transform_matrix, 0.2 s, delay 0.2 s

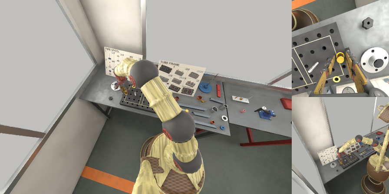R 550 435 72, 0 0 -100, 44 90 0, 40. Base. Camera 44 202 888, 49 3 -87, 7 -100 0
matrix: -0.900 0.437 -0.004 0.550 0.437 0.900 -0.002 0.435 0.003 -0.003 -1.000 0.072; gripper: 0.040
base: 0.000 0.000 0.000

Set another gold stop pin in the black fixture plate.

matrix: -0.900 0.437 -0.005 0.550 0.437 0.900 -0.003 0.435 0.003 -0.005 -1.000 0.085; gripper: 0.045
